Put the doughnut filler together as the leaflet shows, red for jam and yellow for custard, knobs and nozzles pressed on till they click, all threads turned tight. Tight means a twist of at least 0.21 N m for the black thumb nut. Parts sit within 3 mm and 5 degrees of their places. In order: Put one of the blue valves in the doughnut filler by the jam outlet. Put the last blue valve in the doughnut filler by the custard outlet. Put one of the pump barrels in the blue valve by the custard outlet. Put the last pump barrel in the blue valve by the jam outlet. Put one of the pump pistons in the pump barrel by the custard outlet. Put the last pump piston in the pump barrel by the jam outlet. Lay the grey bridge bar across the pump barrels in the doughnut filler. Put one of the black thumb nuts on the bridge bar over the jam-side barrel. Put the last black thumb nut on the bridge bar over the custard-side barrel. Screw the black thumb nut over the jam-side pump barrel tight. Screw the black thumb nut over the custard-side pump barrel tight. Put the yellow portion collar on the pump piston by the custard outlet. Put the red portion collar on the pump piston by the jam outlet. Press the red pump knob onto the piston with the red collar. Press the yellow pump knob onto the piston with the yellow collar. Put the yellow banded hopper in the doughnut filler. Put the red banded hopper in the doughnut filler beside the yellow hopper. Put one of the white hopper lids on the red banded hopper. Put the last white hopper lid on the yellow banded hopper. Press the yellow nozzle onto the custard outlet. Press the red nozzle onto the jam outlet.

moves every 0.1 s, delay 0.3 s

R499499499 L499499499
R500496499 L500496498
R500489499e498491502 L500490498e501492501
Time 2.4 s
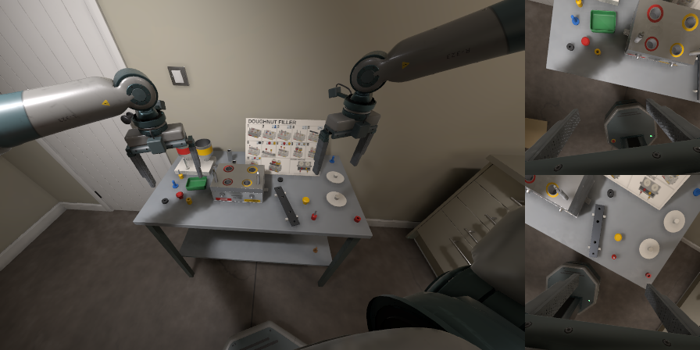C543 R561593357500600500595500531128e624491310 L437599348500600500595500532128e374538290 E483543

R500481498e498483502 L500481498e501483501
R499476498e498476503 L500476499e501477501
R499477498e497477504 L499477499e501479501
Re497485504 L499485499e500486502
hold
R500497499
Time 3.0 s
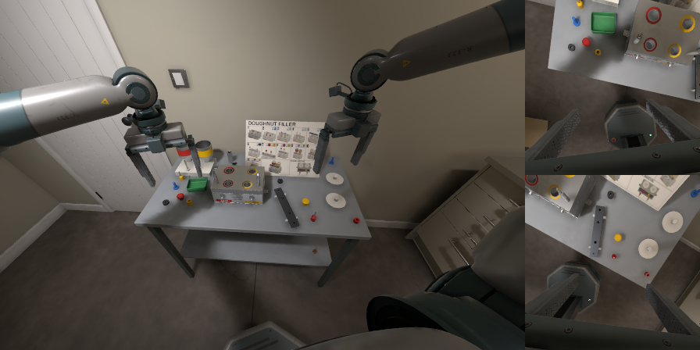C543 R561592357500600500595500531128e624491309 L437598347500600500595500532128e374538290 E483543

hold
hold
hold
hold
B502500498
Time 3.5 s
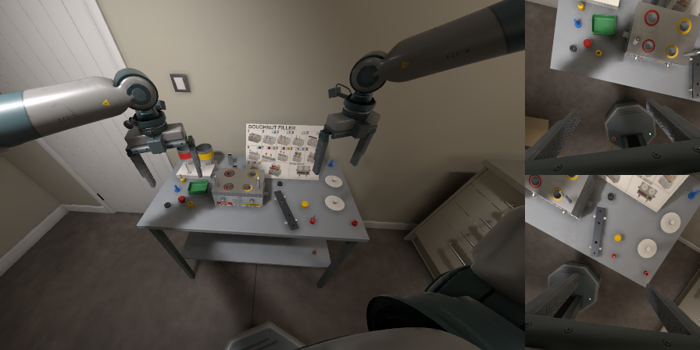C543 R561592357500600500595500531128e624491310 L437599348500600500595500532128e374538290 E483543

B508501493
B517503485
B527505477
B536506470
B543507464
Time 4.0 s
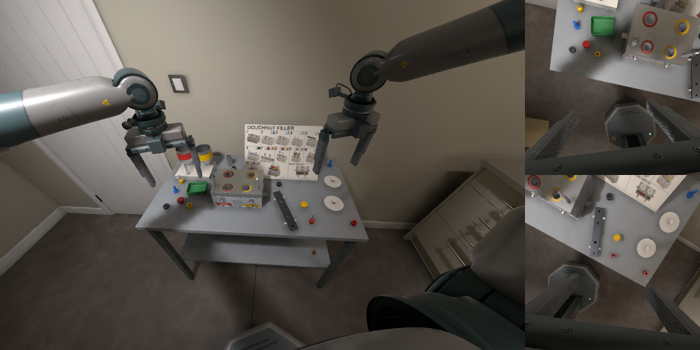C543 R561592357500600500595500531128e624491311 L436598348500600500595500532128e374538290 E483543

B549507458
B552507455
B554508454
B553508454
B551507456
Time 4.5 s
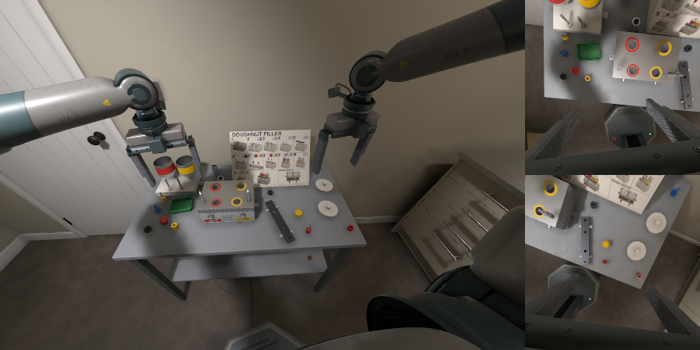C543 R561592357500600500595500531128e624491310 L437599348500600500595500532128e375539286 E483543

B546506460
B540506465
B533506471
B525504478
B515503487
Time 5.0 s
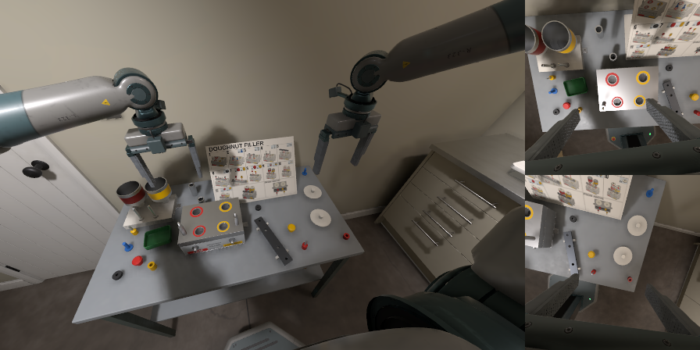C543 R562592356500600500595500531128e625491308 L437599347500600500595500532128e375538286 E483543

hold
hold
hold
hold
hold
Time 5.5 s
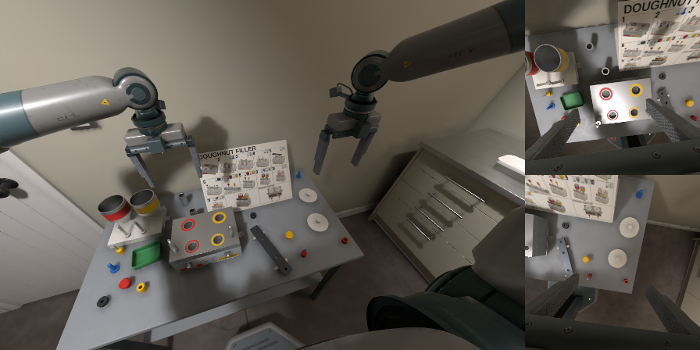C543 R562592356500600499595500531128e625491308 L437599347500600500595500532128e374538289 E483543

hold
hold
hold
hold
E504501
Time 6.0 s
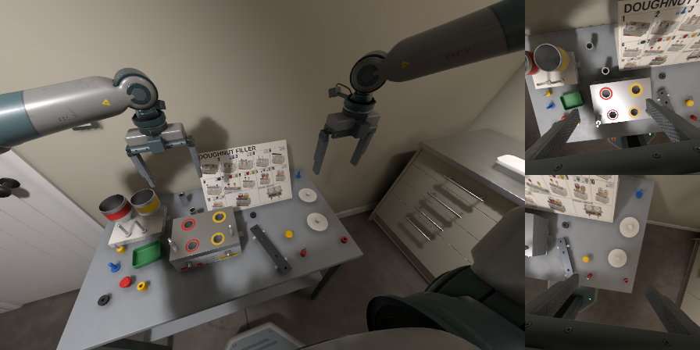C543 R561593357500600500595500531128e624491309 L437599348500600500595500532128e374538290 E483543

E523508
E548517
E567523
E565522
E544515
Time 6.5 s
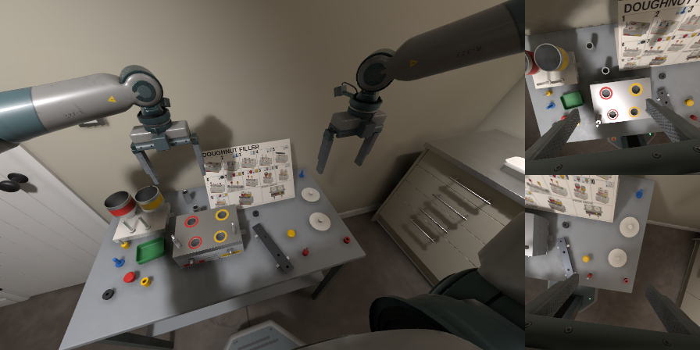C544 R567592354500600500596500527128e628491305 L442598351500600500596500528128e377538296 E485544

hold
R499499499
hold
hold
hold
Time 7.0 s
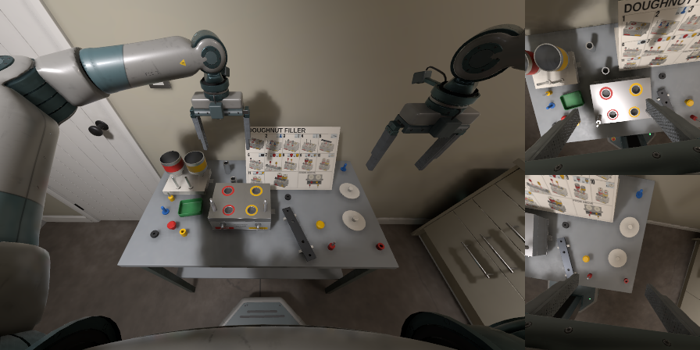C549 R596590336500600500600500502128e643489273 L474597364500600500600500503128e398536327 E500549

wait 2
R500499498
R502498498500501500500
R505498497500502500500
R508497496501503500500
R512497495501504500500
R515496493501505500500
R517496492501506500500
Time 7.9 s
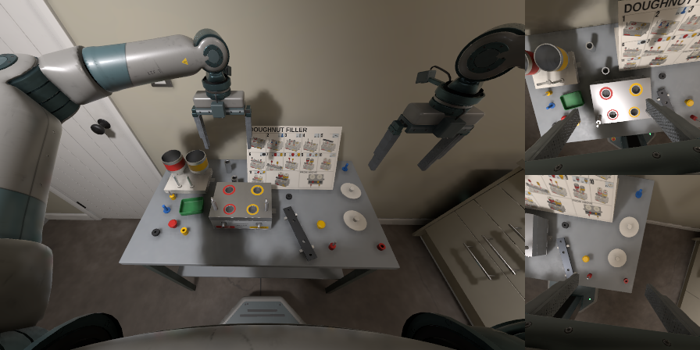C549 R597590335500600500600500501128e643489271 L475597364500600500600500502128e398536327 E500549

R520496490501507501500
R521497489502508501500
R523498488502508501500e514510477
R524499486501509502500e515512476
R524501485501509502500
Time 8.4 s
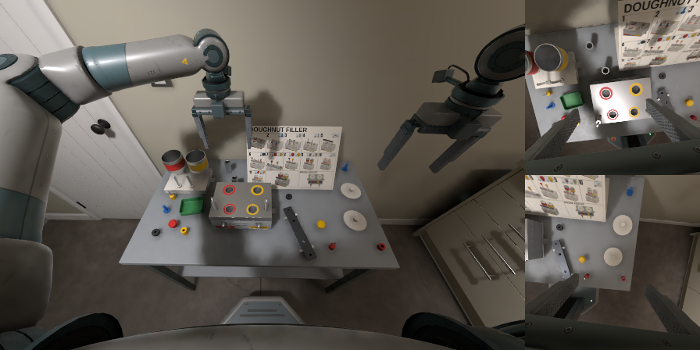C549 R604589333499600501600501494128e648491265 L475597364500600500600500502128e398536327 E500549

R524502483501510503500
R523505483501510503500
R522507482500510504500 L499500499
R520509482500510504500e519529475
R516512482500510505500e519533476
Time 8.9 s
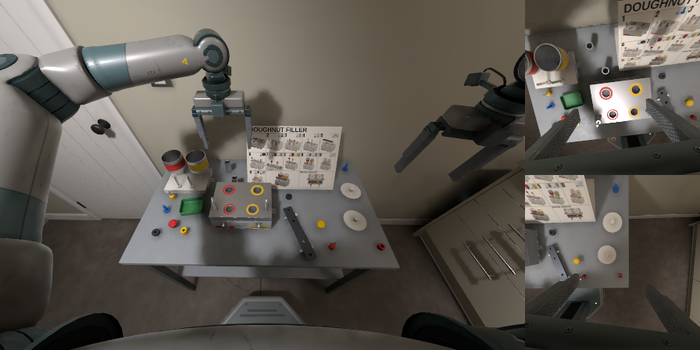C549 R613589329496600503598504482128e655497254 L475597364500600500600500502128e398536328 E500549

R513515482499509505500e519537478
R509517483499509506500e518540481
R505519485499508506500e517543484
R500521487499507507500e516545488
R496523489498505507500e515548493
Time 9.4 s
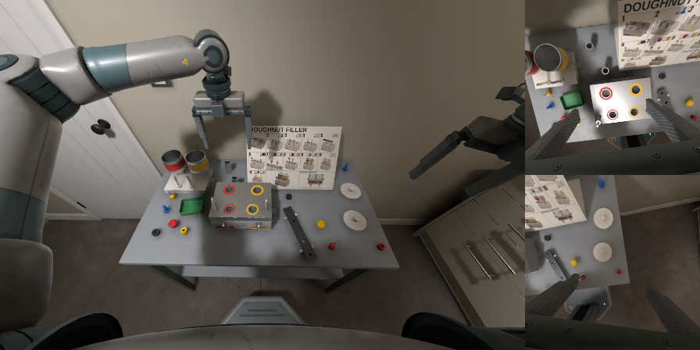C549 R621594322490599505594511469128e663509243 L475597364500600500600500502128e398536328 E500549

R491524491498504507500e513550499
R486525494498503507500e512553502
R482524496498502507500e510556507
R478523499498500507500e508557513
R473522502498498506500e506555520
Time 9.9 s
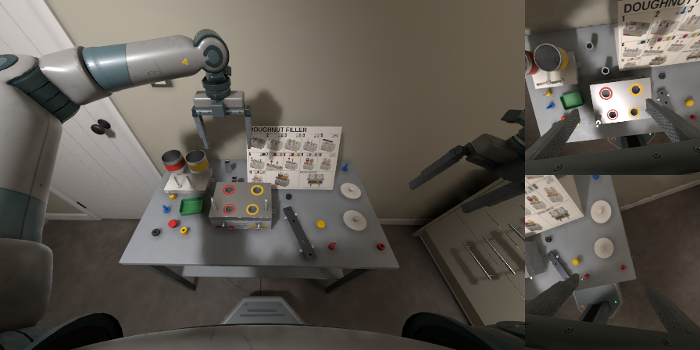C549 R622602318480598504590520460128e669527237 L475597364500600500600500502128e398536328 E500549

R470521505498497505500e503552526
R466519507498496504500e500549531
R465516509498495504500e498545535
R463513510498494503500e495541539
R462510512499493502500e493536541
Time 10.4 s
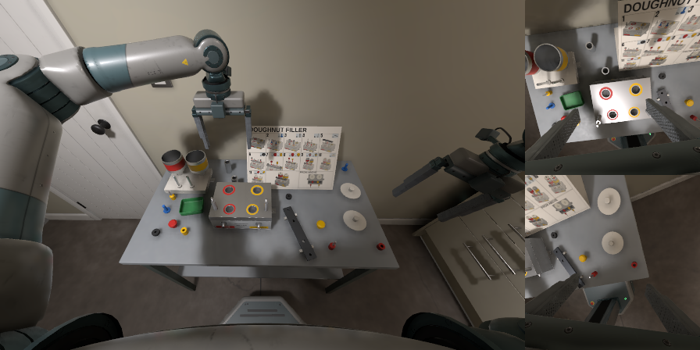C549 R614612318472596501587526459128e672547241 L475597364500600500600500502128e398536328 E500549

R462508512499492500500e490530546
R462505513500491499500e489524546
R463503513500491498500e486518549
R464500513500491497500e485513549
R466498513501491496500e484509548
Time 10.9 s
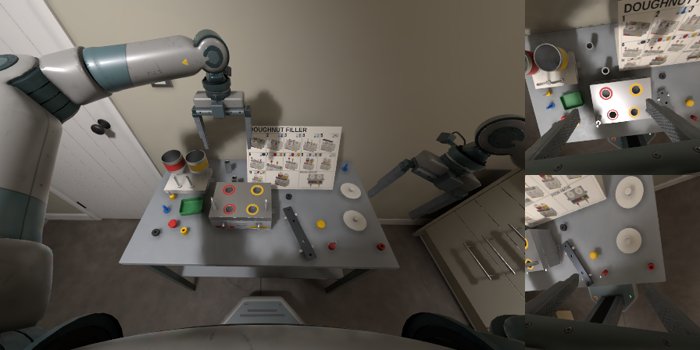C549 R600618322468595496589529465128e670562255 L475597364500600500600500502128e398536328 E500549

R468496513501491495500e483505547
R470495512502491494500e482500546
R473494511502491493500e481495545
R475493511503492493500e481492542
R478492510503492493500e482491538
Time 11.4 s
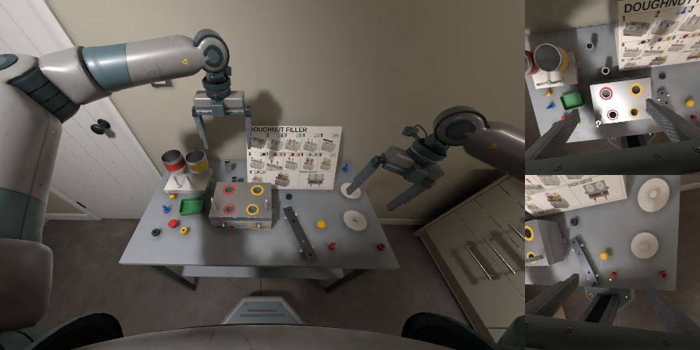C549 R586618327473596493594525477128e664567273 L475597364500600500600500502128e398536327 E500549

R480491510503493492500e481489537
R482490509503493492500e482487534
R484490508503494492500e483486531
R486491508503495493500e484486527
R488491507503495493500e484487525
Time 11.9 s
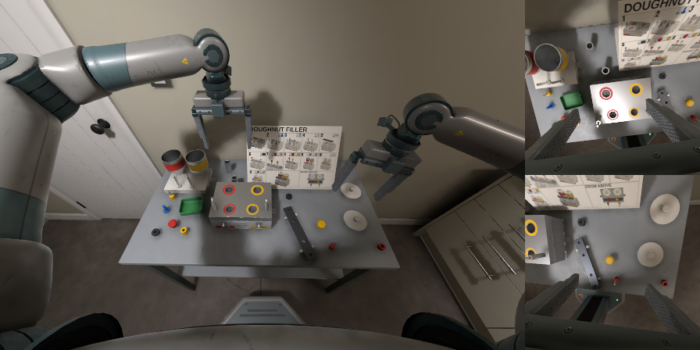C549 R577616332483598494598516489128e657564289 L475596364500600500600500502128e398536327 E500549

R490491506503496494500e487487520
R492492505503496494500e486488519
R494493504503497495500e490489514
R495494503502498495500e491492513
R496495503502498496500e493492510
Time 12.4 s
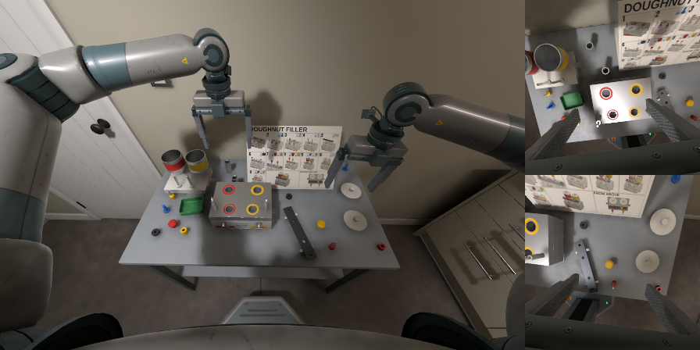C549 R571613335493600497600506497128e651558300 L475596364500600500600500502128e398536327 E500549

hold
R497497501
hold
hold
hold
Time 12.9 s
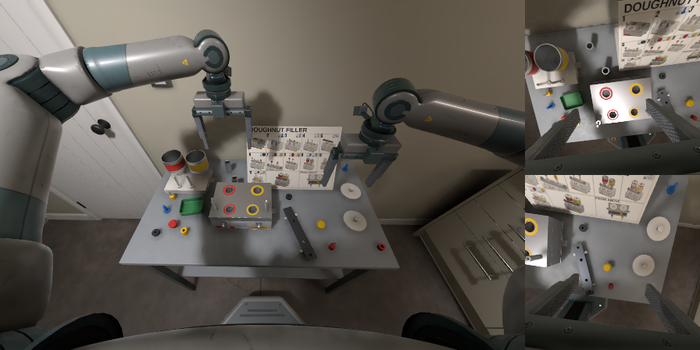C549 R570611337500600500600500500128e647555304 L475597364500600500600500502128e398536327 E500549

hold
hold
R499498498
hold
hold
R499498498
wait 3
L492502497
L483506496
L467516493
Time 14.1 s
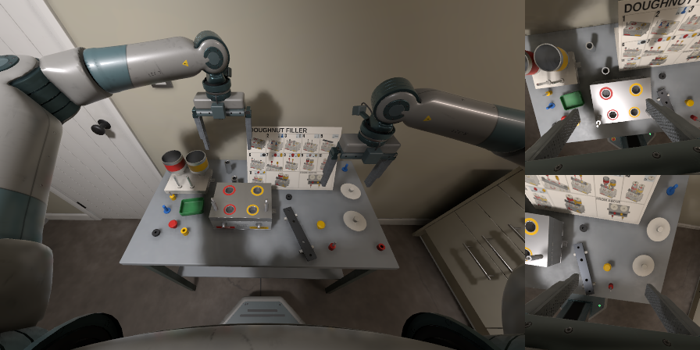C549 R569611337500600500600500500128e647555305 L475597364500600500600500502128e398537327 E500549

L454525490500500500480
L444533488
L440538488500501500463
L439540487
L440541487500501500481
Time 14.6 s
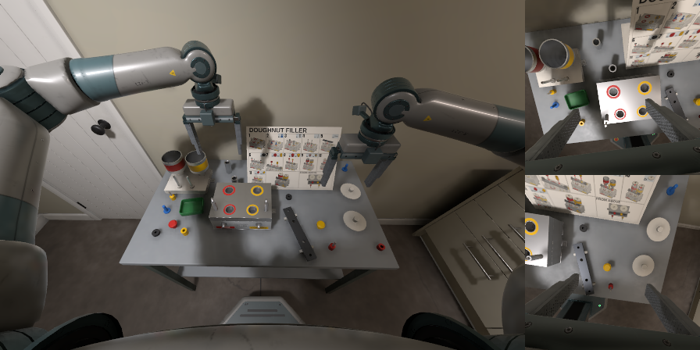C549 R569611337500600500600500500128e647555304 L465603362500600500600500502111e391540324 E500549

L440542487
L440542488500500500480
L440543488e463518463
L441543488500500500486e467519463
L442544487e469516463
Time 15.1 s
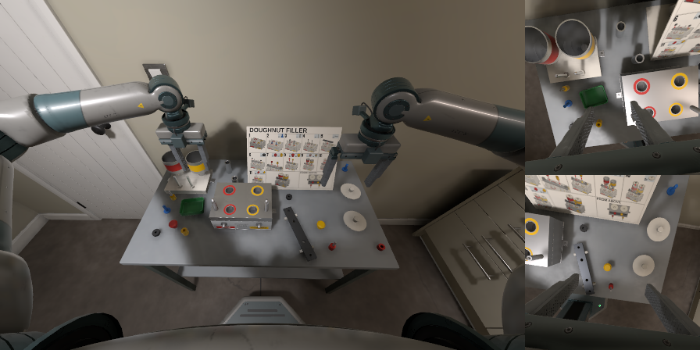C549 R569611337500600500600500500128e647555305 L442619357500600500600500501055e372550311 E500549

Re499498502 L442544487
L443544488
L443545488
L445546488
L449546489
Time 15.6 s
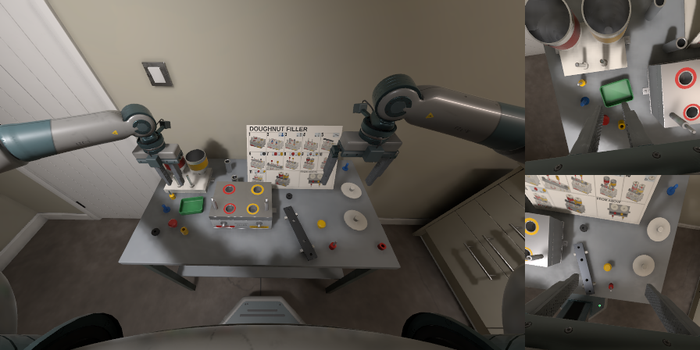C549 R569609337500600500600500500128e647554305 L419635352501600500600499501036e359555295 E500549

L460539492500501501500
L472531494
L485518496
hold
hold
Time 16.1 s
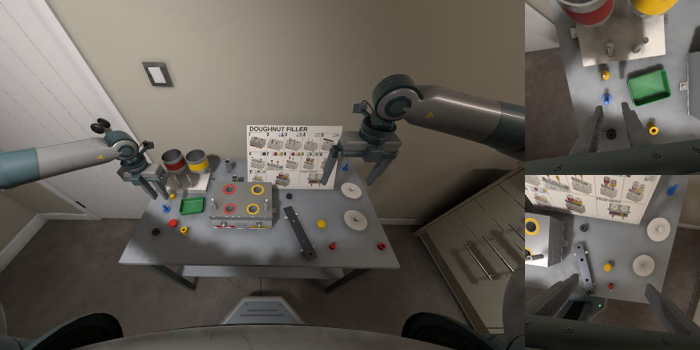C549 R569609337500600500600500500128e647553305 L399653348501600499600499501036e351562282 E500549

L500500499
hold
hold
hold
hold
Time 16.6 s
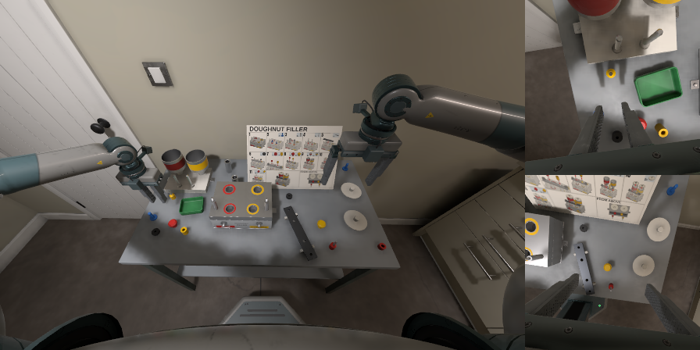C549 R569609337500600500600500500128e647553305 L396656348500600500600500500036e350563281 E500549

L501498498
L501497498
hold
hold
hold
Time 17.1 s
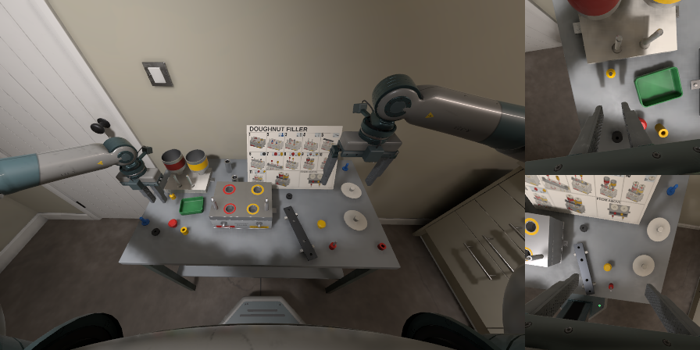C549 R569609337500600500600500500128e647553305 L396657348500600500600500500036e350563281 E500549

hold
L496496495
L489494489
L476495478
L464500468
L457511462
L457521462
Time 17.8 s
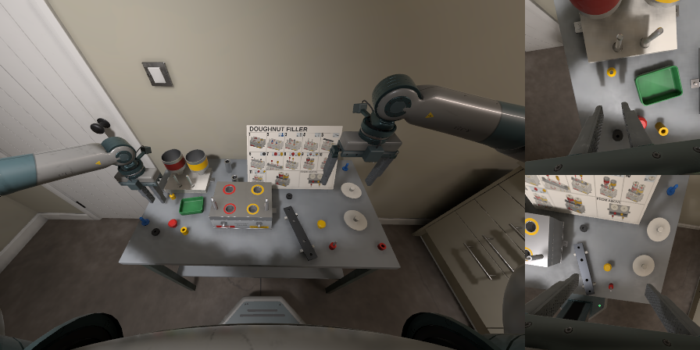C549 R569609337500600500600500500128e647553305 L395656346500600500600500500036e350563279 E500549

L470530472
L483532484501500500500
L494527493
L498519498
L500510499
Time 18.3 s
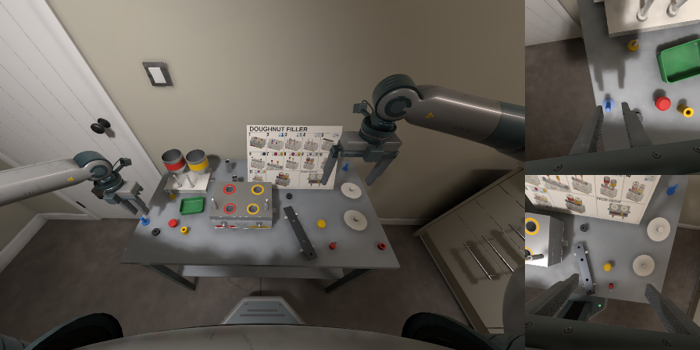C549 R569609337500600500600500500128e648553305 L381660334500600500600500500036e344562264 E500549

hold
hold
hold
L501499500500500500464
hold
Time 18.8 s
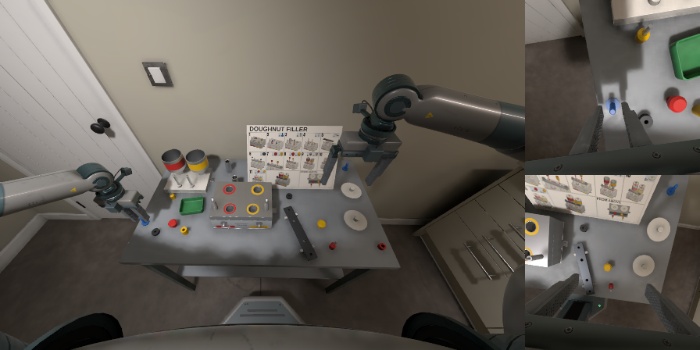C549 R569609337500600500600500500128e647553305 L379668332500600500600500500036e344564263 E500549

hold
hold
hold
hold
R505500506 L503491498e500495501
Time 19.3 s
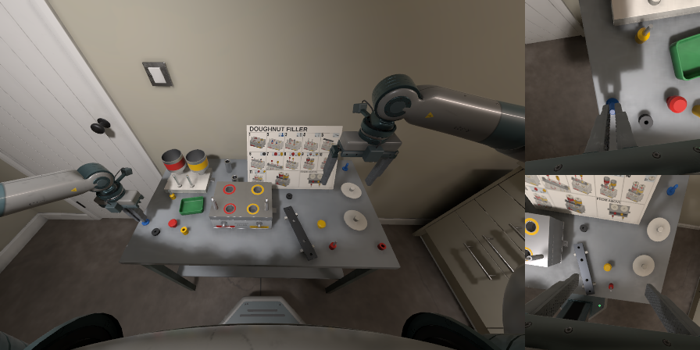C549 R569609337500600500600500500128e647553305 L379668333500600500600500500010e344564264 E500549

R511502515501500500500 L508482497e500493501
R520507531502500500500 L521470495e500490502
R529514544503500500480 L537463492
R535519553503500500500 L550458490
R538523558504500500466 L558458489
R538525560 L562460488
R538526560504500499481 L564462489
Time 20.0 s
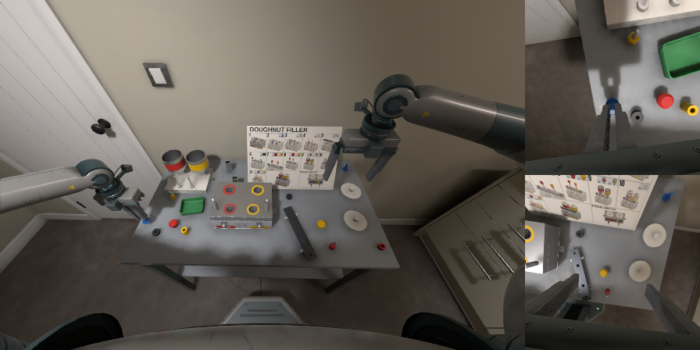C549 R574612345500600501600500500123e648554304 L384662332500600501600500500010e344562264 E500549

R538527560504500499500 L565465489
R538529560505500499481 L566466490e519496543
R538530560 L567468490e524495549
R537531559505500500485 L568469491e528493553
R537532558505500499500 L568472493e534494557
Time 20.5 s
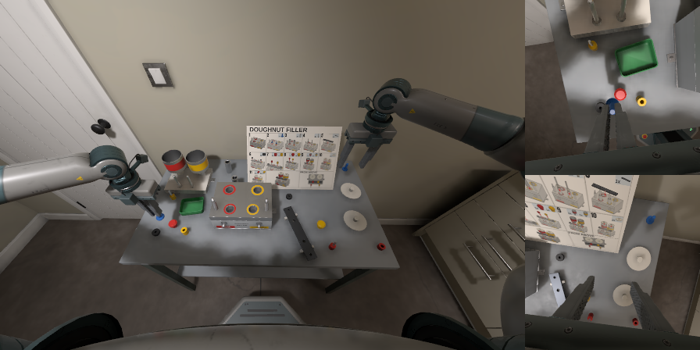C549 R588622369500600504600500500070e647559305 L408647328500600501600500500010e346561272 E500549

R536533558505500499500 L569473494e541495560
R535536557505500499500 L571477497e546494562
R534538556505500499500 L571480499
R532542552 L572487503
R529544547505500499500 L571494508
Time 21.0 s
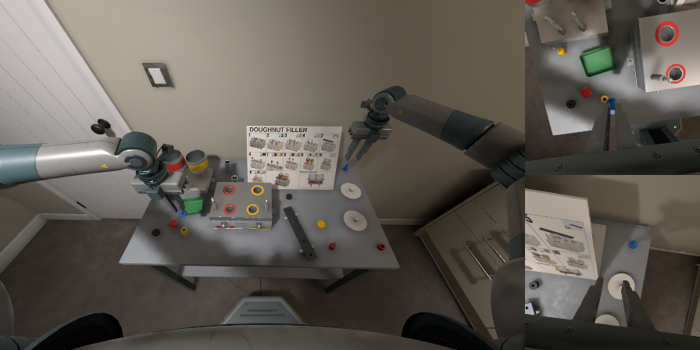C549 R602635392500600509600500500036e641565310 L435635326500600501600500500010e357559293 E500549

R521540535 L564508517
R513533522 L554520524
R505520511 L536525524
L520524520
R499502500 L508516513
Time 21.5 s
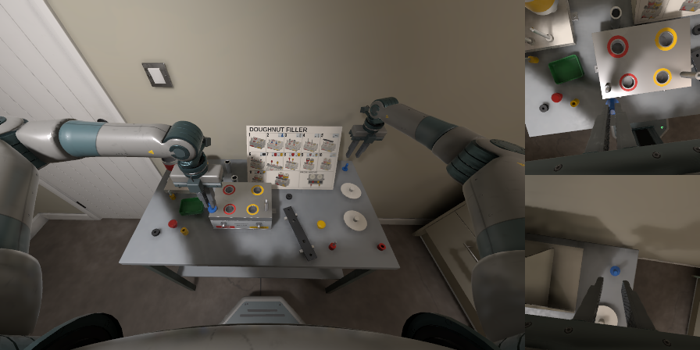C549 R614651412500599513600500500036e628572320 L462631328499600500600501500010e379558316 E500549

hold
R499498499501500500500
hold
hold
hold
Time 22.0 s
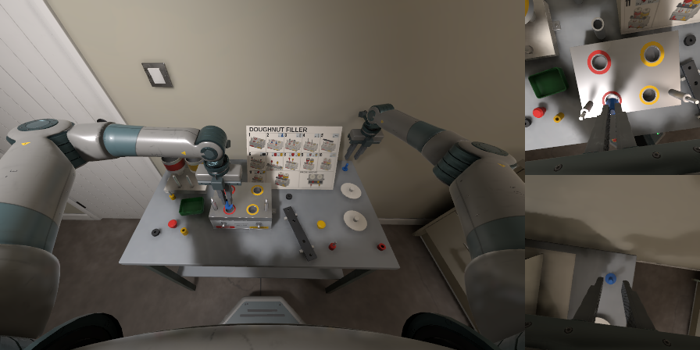C549 R615656415500599515600500500036e625575321 L472639336500600500600500500010e388564323 E500549

hold
L498499498
Le500498500
hold
hold
hold
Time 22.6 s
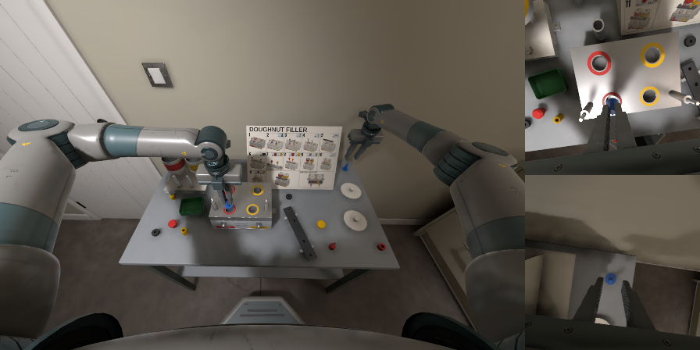C549 R615656415500599515600500500036e625575321 L472639336500600500600500500010e388564323 E500549

hold
R498506498 L499506499
R498515498 L499511499
R498526497 L499514499
R498531497 L499514499
R499528497 L499512499
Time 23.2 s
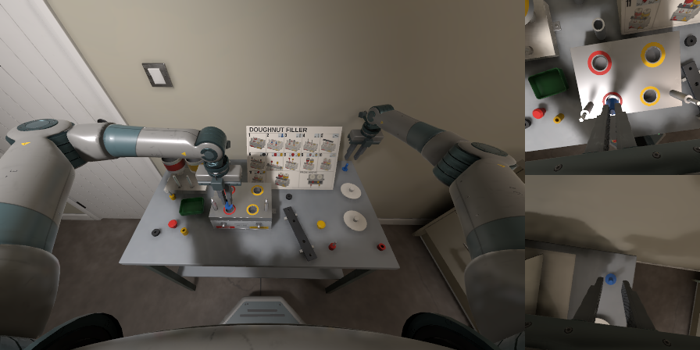C549 R615657415500599515600500500036e625575321 L472640336500600500600500500010e388564323 E500549

R499519498 L499511499
R499510498 L499514499
R499503499500500500464 L499518499
L499518499
L499514499
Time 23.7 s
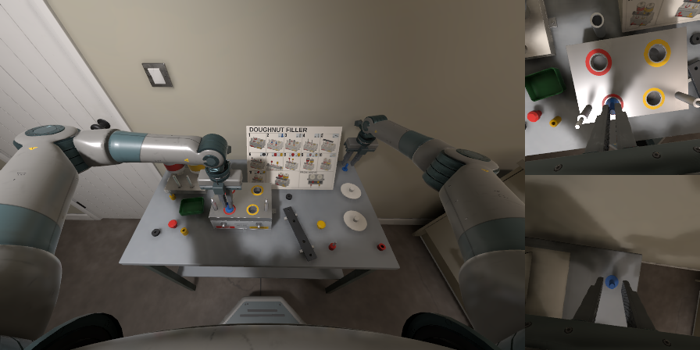C549 R615668415500599515600500500036e622580322 L471645336500600500600500500010e388567322 E500549

L500508499
hold
hold
L499500499
hold
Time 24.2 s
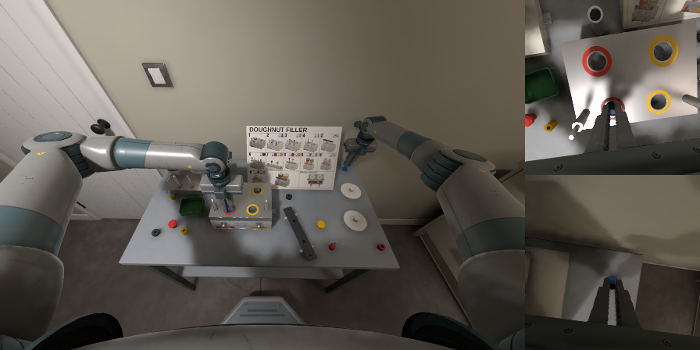C549 R615669415500599515600500500011e621581322 L472651336500600500600500500010e389571322 E500549

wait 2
R498492494 L499500499500500500514
R496485488
R491474475
R485465462
R477459452
R470457448 L500497498
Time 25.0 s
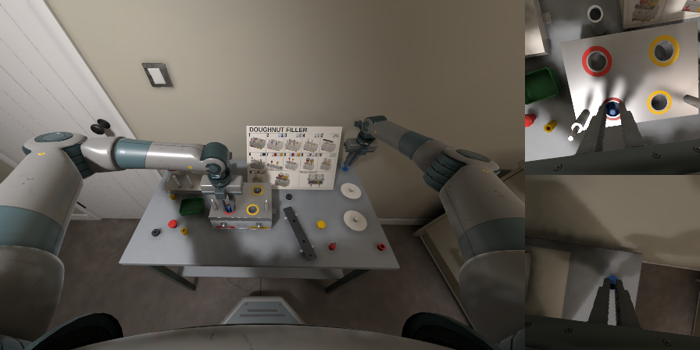C549 R615667414500599515600500500011e623580321 L471652336500600500600500500024e389571321 E500549

R462458449 L500492499
R456460453 L498485501
R449463456 L493481510
R445465459 L486481520500500500506
R441468462 L477484534
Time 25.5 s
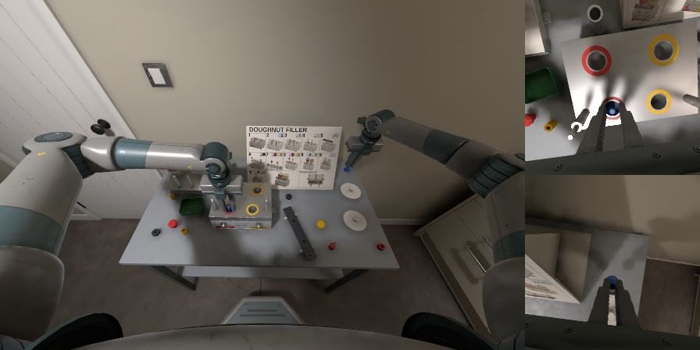C549 R606653398500599516600499500011e640573310 L471651336500600500600500500024e388571322 E500549

R438472465 L471488543500500500513e486487493
R435475468 L465492550e487488493
R433478470 L462493553500500500510e489489494
R431481471 L459494554
R430484472 L457495552501500500505
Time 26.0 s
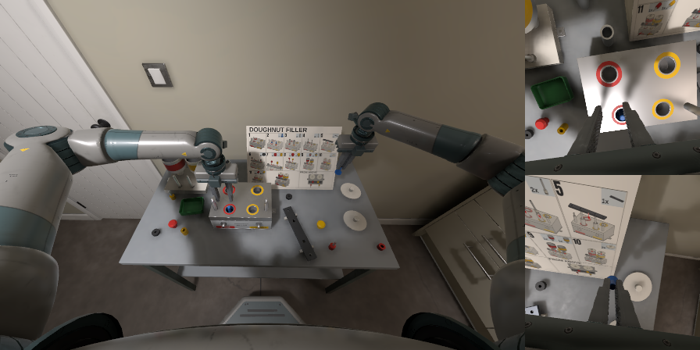C549 R586639382500599516600500500011e642568308 L466645345500600500600500500039e385566320 E500549

R430486473e463497532 L455496550
R429488474 L453496547
R429491475 L450496540
R429493475 L449497530
R430496474 L456498515
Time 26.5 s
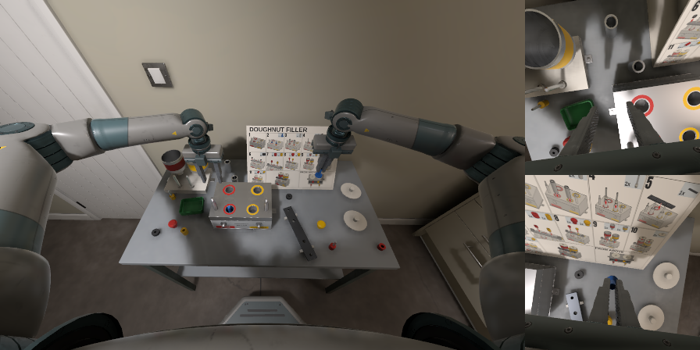C549 R559632371500599515600500500011e633567317 L450643366500600500600500500054e381562317 E500549

R430497473 L467498503
R431500472 L481498497
R432503471 L491498496
R434507468
R436511465
